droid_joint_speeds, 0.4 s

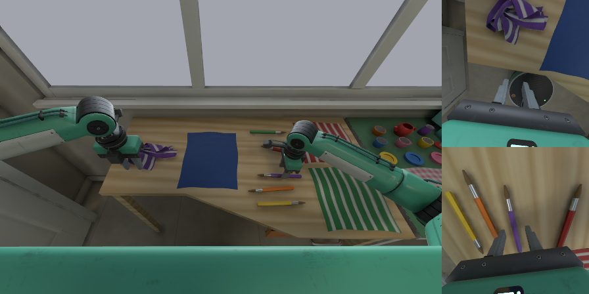R joints 41 49 -57 115 59 -96 -31, 485 -249 786, -1 -1 -100, 100 -6 0, 43. L joints 78 66 -86 130 82 -88 64, 431 281 912, 0 0 -100, 0 -100 0, 30. Torso joints 612. Base. Head 0 52. Camera 129 0 1396, 61 0 -79, 0 -100 0

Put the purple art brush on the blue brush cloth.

[-0.01, -0.02, -0.03, -0.03, -0.03, 0.03, -0.06, 0.61, -0.01, 0.01, 0.00, 0.00, 0.00, 0.01, -0.01, 0.72, 0.000, 0.000, 0.000, 0.000, 0.00, 0.00]
